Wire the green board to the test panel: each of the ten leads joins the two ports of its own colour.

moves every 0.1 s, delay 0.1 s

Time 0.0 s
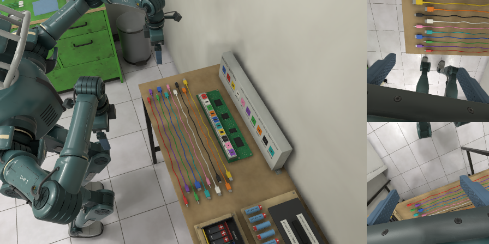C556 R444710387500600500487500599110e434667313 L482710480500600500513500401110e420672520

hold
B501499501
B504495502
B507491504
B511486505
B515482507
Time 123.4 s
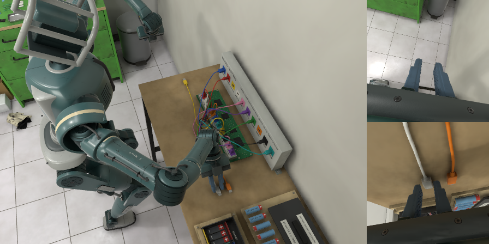C556 R537775362519582446595500533022e496695334 L466741538482582554595500532022e424667553

hold
R500500500500500500478
hold
hold
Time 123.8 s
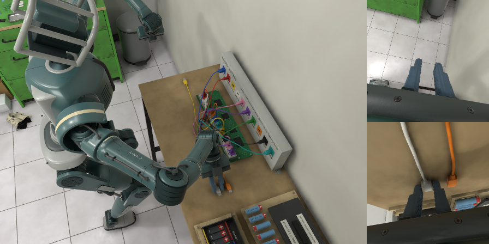C556 R537776362519582446595500533016e496695334 L466741538482582554595500532022e424667553

hold
R500498500
R500489501500499500500
R500478502501497500500
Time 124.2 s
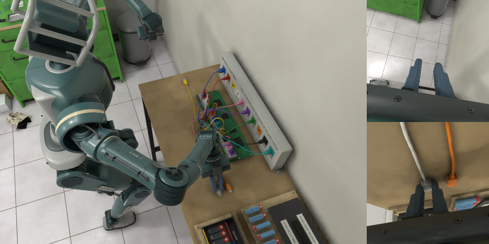C556 R537775362519582446594500533015e496695334 L466741538482582554595500532022e424667553

R500467506500491500500
R501460511500486500500
R502459519500484500500
R503460527500483501500e501482506
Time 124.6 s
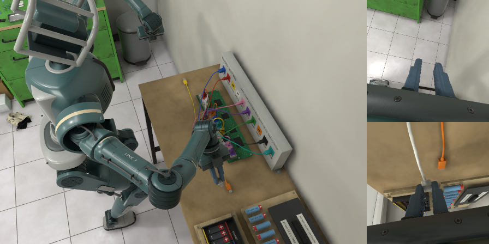C556 R538760366527582450588499547015e493690330 L466741538482582554595500532022e424667553

R504465535499482501500
R504471541499482500500
R504478545500482500500
R505483548501482500500
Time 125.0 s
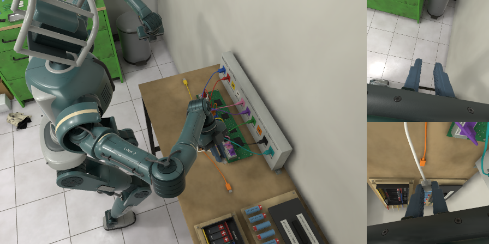C556 R540745383540582459572501570015e495683335 L466741538482582554595500532022e424667553

R505488549501482500500
R505492550500482500500
R506495550500482500500e511491531
R506497550500482500500
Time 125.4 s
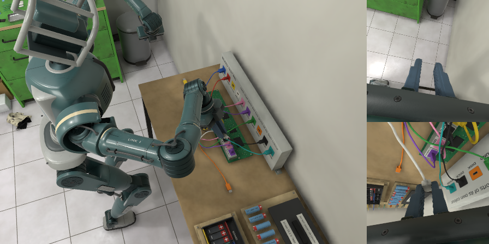C556 R542741405549582471550501587015e501679347 L466741538482582554595500532022e424667553

R506498550501482499500
R505500551501482500500
R505501551500481500500
R505502550500481500500
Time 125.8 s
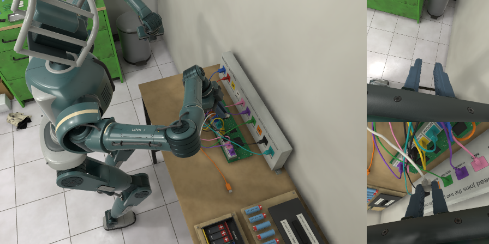C556 R545740427555582486524500597015e505677361 L466741538482582554595500532022e424667553

R506503550501482500500
R506506550501482500500
R506510549500482500500
R506516545500482499500
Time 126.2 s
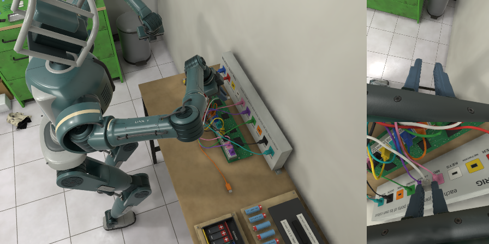C556 R548742450556583502496500600015e508679374 L466741538482582554595500532022e424667553

R507526529501483499500
R509533513501485500500
R513527506501490500500
R514516505500494500500
